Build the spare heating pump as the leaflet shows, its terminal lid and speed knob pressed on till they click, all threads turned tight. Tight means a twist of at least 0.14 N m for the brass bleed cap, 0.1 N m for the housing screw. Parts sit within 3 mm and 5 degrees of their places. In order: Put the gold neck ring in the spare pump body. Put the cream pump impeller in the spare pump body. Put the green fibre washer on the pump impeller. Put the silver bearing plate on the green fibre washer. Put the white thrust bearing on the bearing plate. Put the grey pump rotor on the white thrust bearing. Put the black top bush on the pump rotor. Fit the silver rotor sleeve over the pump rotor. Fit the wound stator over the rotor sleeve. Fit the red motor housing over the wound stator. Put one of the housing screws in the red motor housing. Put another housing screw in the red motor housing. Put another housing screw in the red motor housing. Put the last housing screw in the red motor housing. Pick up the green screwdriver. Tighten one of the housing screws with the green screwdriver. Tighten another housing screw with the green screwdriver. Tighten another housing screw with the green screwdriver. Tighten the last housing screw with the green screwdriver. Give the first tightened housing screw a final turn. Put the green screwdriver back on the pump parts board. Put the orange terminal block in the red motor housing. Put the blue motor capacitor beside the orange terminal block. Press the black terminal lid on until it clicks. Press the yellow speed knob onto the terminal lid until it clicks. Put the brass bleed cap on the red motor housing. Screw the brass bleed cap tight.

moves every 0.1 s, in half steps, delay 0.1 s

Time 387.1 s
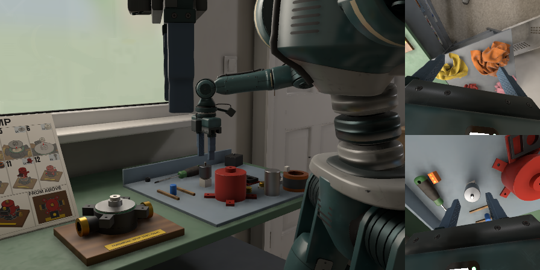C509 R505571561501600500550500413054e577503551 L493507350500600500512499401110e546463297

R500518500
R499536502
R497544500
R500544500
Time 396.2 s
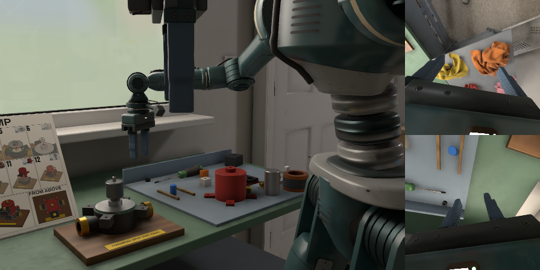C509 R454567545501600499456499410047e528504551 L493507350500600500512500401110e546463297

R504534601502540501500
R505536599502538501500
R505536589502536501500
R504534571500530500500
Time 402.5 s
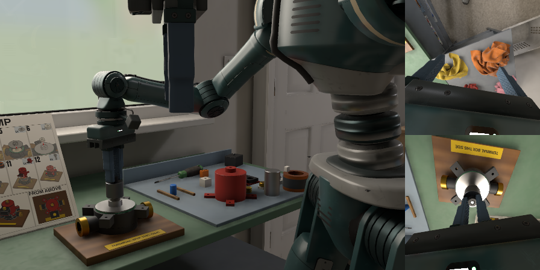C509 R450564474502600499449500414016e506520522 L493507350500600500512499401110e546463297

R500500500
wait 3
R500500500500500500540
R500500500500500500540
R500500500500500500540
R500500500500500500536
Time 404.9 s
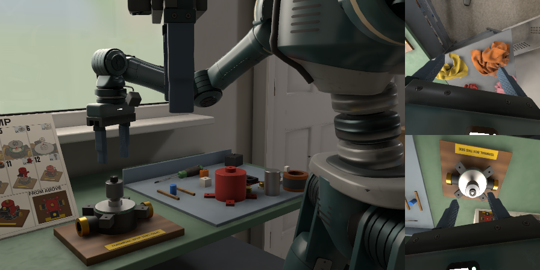C509 R450552474502600499450500413061e502514525 L493507350501600500512499401110e546463297

B504513500
B506520500
R500500497 B508526500
B509531500
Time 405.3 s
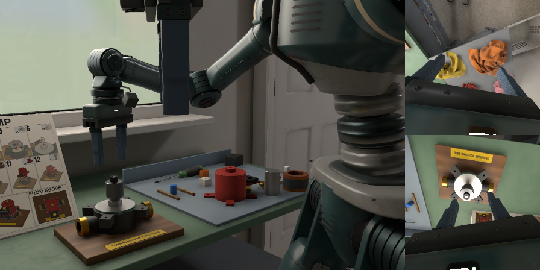C509 R449552468502600499450500413061e501514521 L492507344501600499512499401110e545463292

B510533500
B510533500
B510532500
B509529500
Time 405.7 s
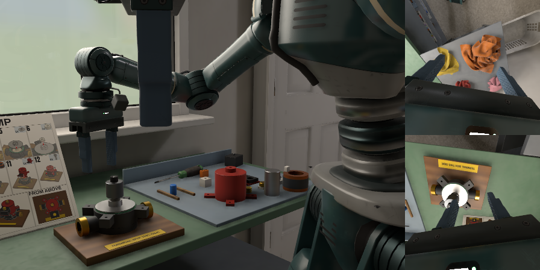C509 R447552453502600499450500413061e499514507 L490507329501600500512499401110e543463279

B507524500
B505518500
B503511500
hold
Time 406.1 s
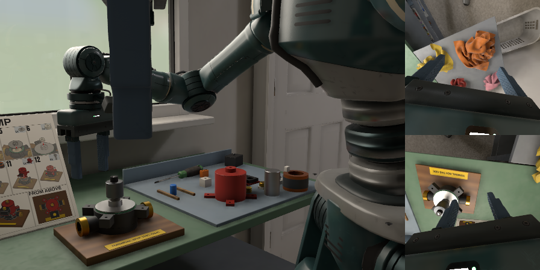C509 R445552444502600499450500413061e497514496 L488507319501600500512500401110e541463267

hold
hold
hold
hold
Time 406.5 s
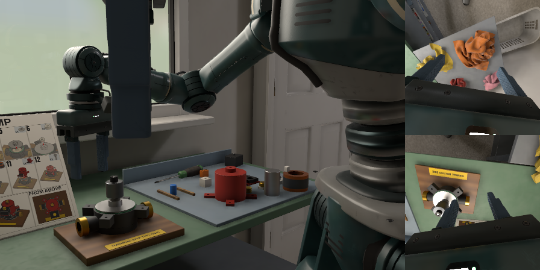C509 R445552444502600499450500413061e497514495 L488507319500600499512499401110e541463267

R522502521504494501500e511484530
R546506545512488501500e525474555
R569510566518482498500e538474564
R580512574522478496500e546474562
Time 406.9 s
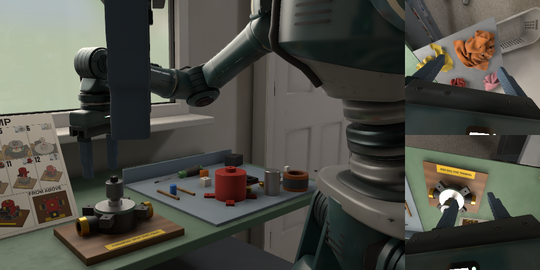C509 R451553450501600505455505411061e499511500 L488507319501600500512499401110e541463267

R583512581527478492500e543458564
R586510583528478488500e542454559
R587510581526478484500e543460553
R588510580522478479500
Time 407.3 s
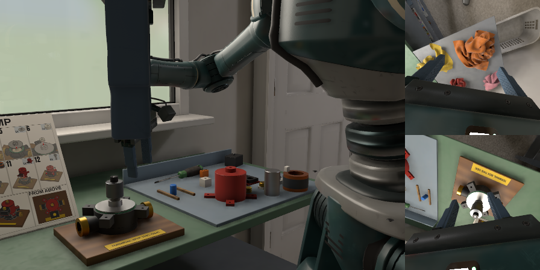C509 R469555467505597524471524407061e509503514 L488507319501600500512500401110e541463267

R590510581517480476500
R590510581512482472500
R589512578505482472500
R587512574496482470500
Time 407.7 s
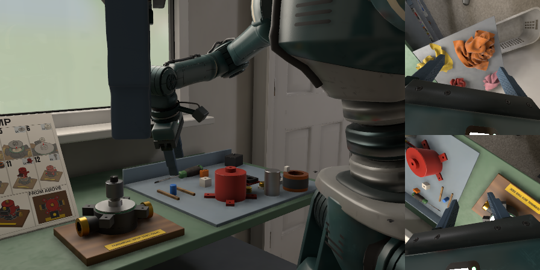C509 R488557484517592536491538408061e519494524 L488507319500600500512499401110e541463267

R590512574489484470500
R590514571482484473500
R588514570475484480500
R585514570470484486500
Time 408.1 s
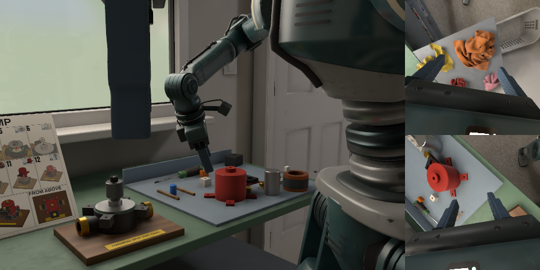C509 R507560499531590530510529405061e532476531 L488507319501600500512499401110e541463267

R582516568469482495500
R580518567467482501500
R579518568469480510500e538408481
R577516567473480518500
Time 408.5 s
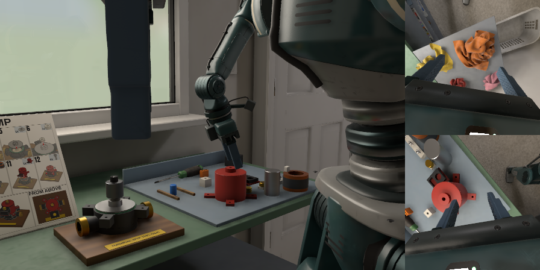C509 R525564514531594513523506403061e541451530 L488507319501600500512499401110e541463267

R576518569477478523500
R573518566483478524500
R557516558489482522500
R545514547494484518500e510500500
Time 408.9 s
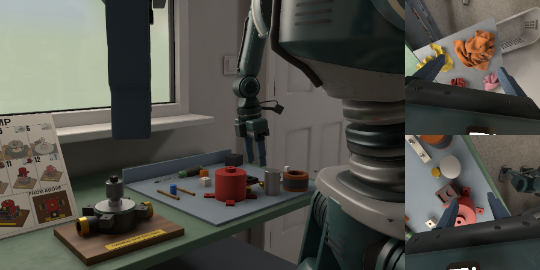C509 R542567528514599502537496407061e546439527 L488507319501600500512499401110e541463267

R539512542497486515500
R539514542498486513500
R540518541498486513500
R536520528499488509500e581526496
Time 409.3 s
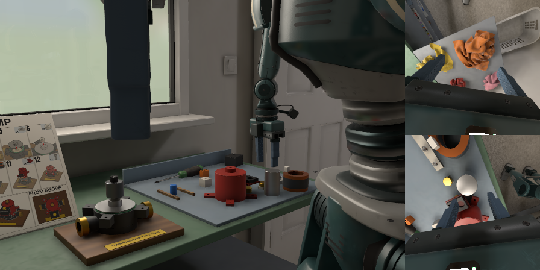C509 R550570537503600500546499411061e555440527 L488507319501600500512500401110e541463267

R520512514499494504500e533516499
R505504503e504504501
hold
hold
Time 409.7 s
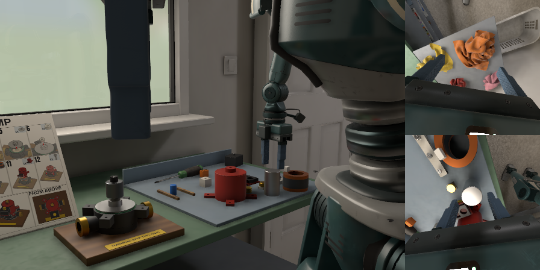C509 R554572540500600500549500413061e566444526 L488507319501600500512499401110e541463267

R500522500
R499544502500498500500
R498550503
R499538502
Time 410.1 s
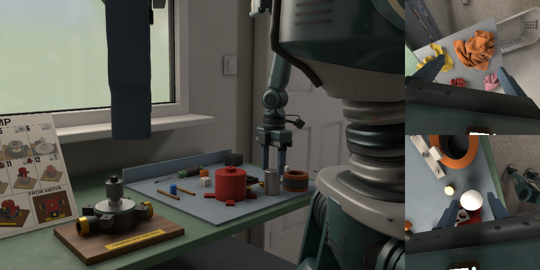C509 R554578540500600500550500414061e564448528 L488507319501600500512499401110e541463267

R500520500
R501506498
hold
hold
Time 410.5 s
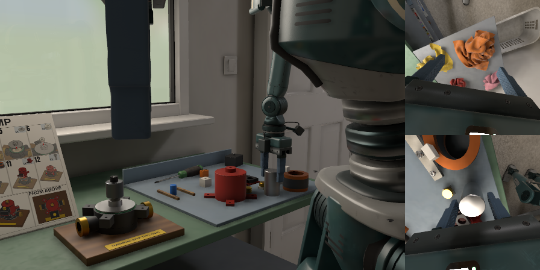C509 R554582540500600500550500414061e561453530 L488507319501600500512499401110e541463267

R500500500500500500481
hold
hold
hold
hold
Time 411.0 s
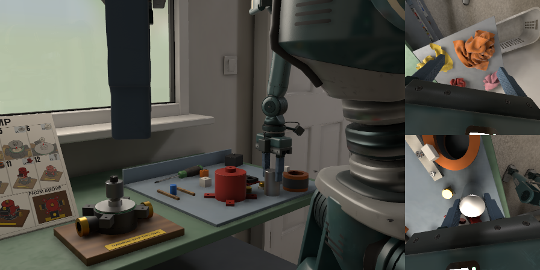C509 R554582540500600500550500414047e561453530 L488507319501600500512499401110e541463267

hold
R500500500500500500495
R500494500
R498486499
R494470498500500503500
R486454492501500508500
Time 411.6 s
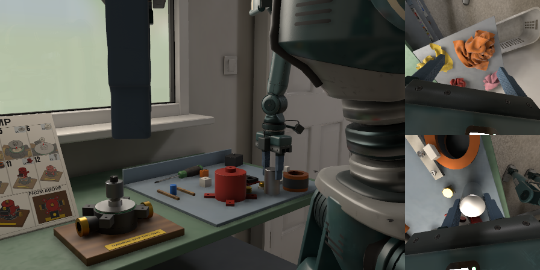C509 R553580540500600500550500414047e562452529 L488507319501600499512499401110e541463267

R467440481501500516500
R447432467499500522500
R428434456496500527500
R418442449493500527500
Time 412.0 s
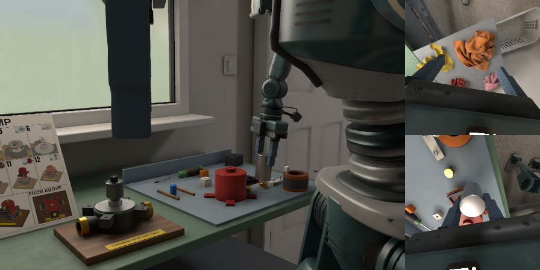C509 R545567535488599500550506413047e568442525 L488507319501600499512499401110e541463267

R413450446489500526500e543490477
R408456442486498527500e542504483
R407460441482498522500e530512492
R410462441480498518500e508514503
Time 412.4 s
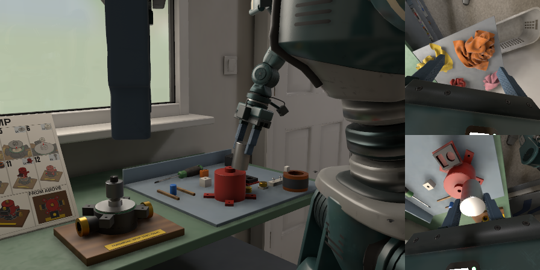C509 R526557524469595492549508413046e577438519 L488507319501600499512499401110e541463267

R411466439479496509500e484512513
R412470438479496505500e462510519
R412474438481496496500e443506526
R414476439484496491500e427502527
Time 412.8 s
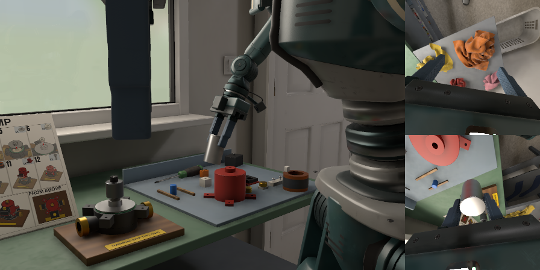C509 R507550511465591477550498414046e574440522 L488507319501600499512499401110e541463267

R417478441488496486500
R415480440493496483500
R416484443499496480500
R414486444506498477500
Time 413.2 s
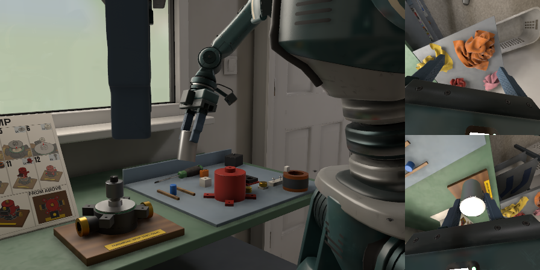C509 R489546498476592469552485416046e557441527 L488507319500600499512499401110e541463267

R413488446512498479500
R412488445518498481500
R414492449522500483500
R413494453523502485500e409674487
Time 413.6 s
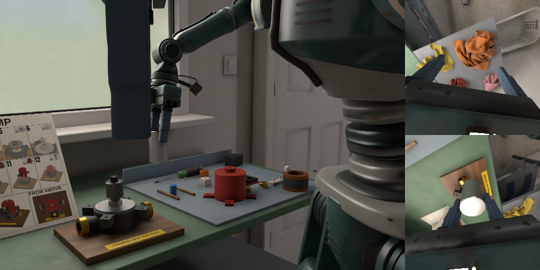C509 R471544486492597479552486416046e539457532 L488507319500600499512499401110e541463267

R415500454523502489500e394652459
R419506452523500492500
R436514459521500495500
R455522470515500496500
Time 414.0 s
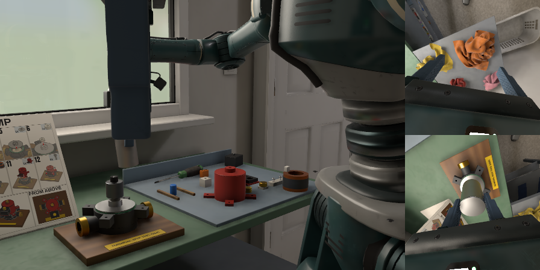C509 R454544477500600495550496413046e518489525 L488507319501600499512499401110e541463267

R477518484
hold
R500500500
hold
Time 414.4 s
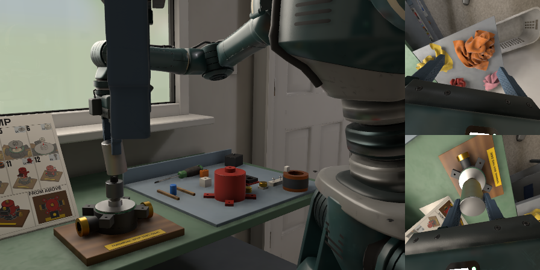C509 R450547474501600500550499413046e510495518 L488507319500600499512499401110e541463267

hold
hold
R499504502492500514500
R497508500487500525500
R500504500489500519500
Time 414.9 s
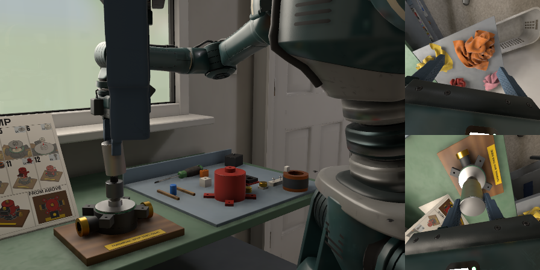C509 R449548474495600496550500413046e512495520 L488507319501600500512499401110e541463267

hold
R498500499499500502500
hold
hold
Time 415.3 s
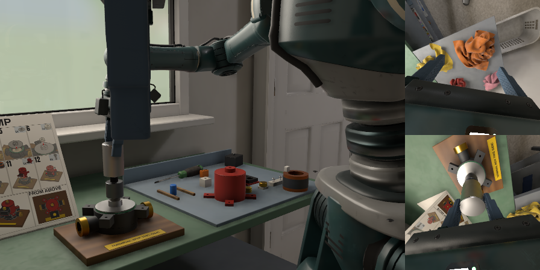C509 R449548474489599493550500413046e516493523 L488507319501600500512499401110e541463267

hold
R500504500
R500508500
R500510500
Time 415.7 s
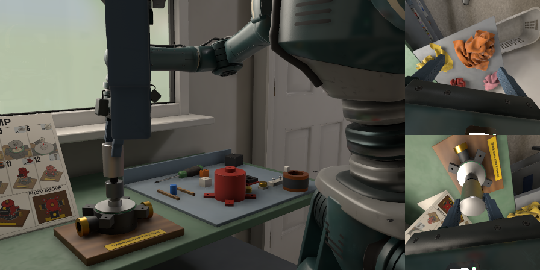C509 R449549474489599493550500413046e516493523 L488507319501600500512499401110e541463267

R500510500
R500512500
R500512500
R500512500
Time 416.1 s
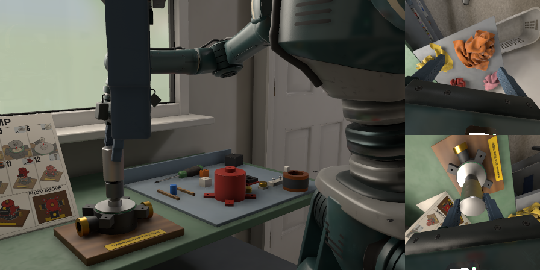C509 R449551474489599493550499413046e516494522 L488507319501600500512499401110e541463267

R502510501
R502510501
R500510500
R500510500
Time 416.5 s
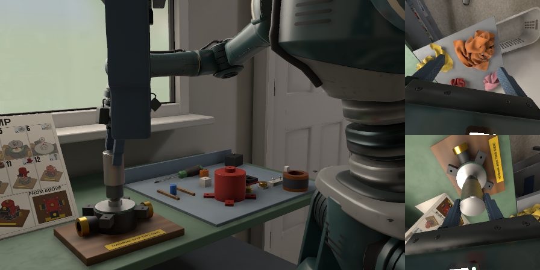C509 R449554474489599493550500413046e516494522 L488507319500600500512499401110e541463267

R500510500
R500510500
R501510498
R501512498
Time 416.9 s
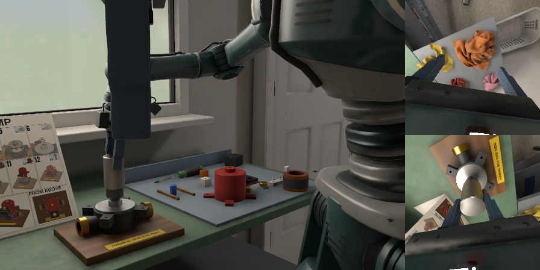C509 R449556474489599493550500413046e516495522 L488507319501600500512499401110e541463267

R500512500
R500510500
R500510500
R500510500
